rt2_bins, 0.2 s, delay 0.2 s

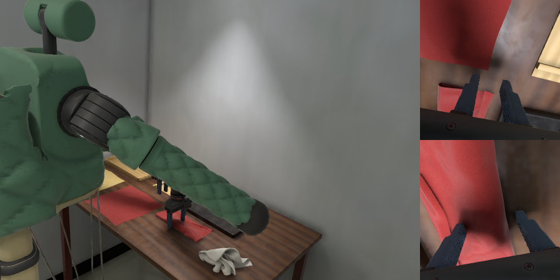R 547 -96 21, -1 0 -100, -100 -1 1, 72. L 613 78 81, 0 -1 -100, 100 2 0, 31. Base. Camera -443 -1088 957, 71 60 -35, 67 -74 9

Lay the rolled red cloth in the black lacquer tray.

0 128 128 127 128 128 128 88 128 128 128 128 128 128 184 128 128 128
